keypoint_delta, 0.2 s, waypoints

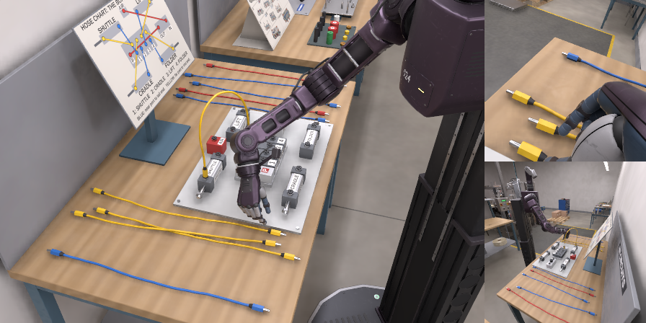R 56 917 885, 43 90 -7, -31 7 -95, 14, tips 12 20 105, 13 58 106, 6 36 62, -8 34 55, -18 33 50. Base. Camera 1839, 0 64 77, 100 1 0

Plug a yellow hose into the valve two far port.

R501514500497501495500500504t500500500i500500500m500500500r500500500l500500500 B500500500
